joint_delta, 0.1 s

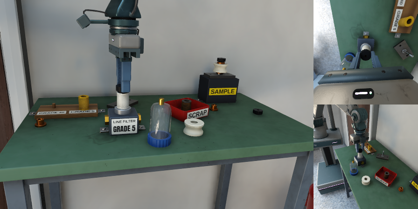R joints -24 40 8 73 -5 68 17, 593 294 120, 0 0 -100, -27 96 0, 32. Torso joints 472. Camera 605 -289 266, 12 94 -32, 99 -11 5

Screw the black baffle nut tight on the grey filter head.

R458500431498547504775468
